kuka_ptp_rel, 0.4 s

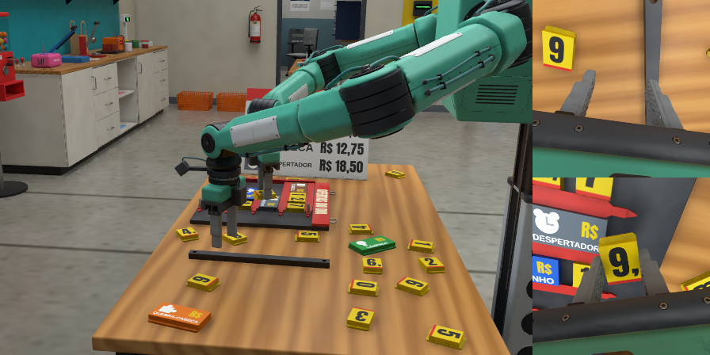R joints 70 12 -94 82 -109 80 49, 572 28 936, 0 -1 -100, -40 92 -1, 39. L joints 70 51 -91 87 -102 72 22, 614 344 935, 0 -1 -100, -27 -96 1, 58. Torso joints 797. Base. Camera 376 1486 1403, 13 -95 -28, -99 -14 1

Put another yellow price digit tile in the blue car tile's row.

R: PTP_REL {A1 -0.45, A2 -6.86, A3 2.74, A4 -15.02, A5 0.58, A6 -0.31, A7 9.03}
R: GRIP(29.4)
L: PTP_REL {A1 -0.48, A2 1.40, A3 1.20, A4 -8.79, A5 2.48, A6 -1.15, A7 -13.36}
